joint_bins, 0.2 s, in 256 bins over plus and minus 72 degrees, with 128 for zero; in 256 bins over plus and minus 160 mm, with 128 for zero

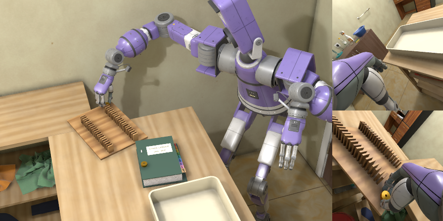R joints 120 115 -100 98 103 -41 -22, 341 -586 24, 0 0 -100, 100 -4 0, 19, tips 15 28 124, 24 62 125, 6 61 126, -10 41 65. L joints 91 77 -26 137 73 -102 62, 421 299 205, 0 0 -100, -97 -25 0, 96, tips 15 12 123, 21 -106 124, 4 -106 125, -13 -107 122. Torso joints 318. Base. Camera 1642 659 1378, -64 -45 -62, -55 83 -4

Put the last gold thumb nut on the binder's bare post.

128 128 128 128 128 128 128 13 128 131 127 128 129 128 128 127 127 128 128 128 128 128 128 128 128 128 128 255 128 128 128 128 128 128 128 128 128 128 128 128 128 128 128 128
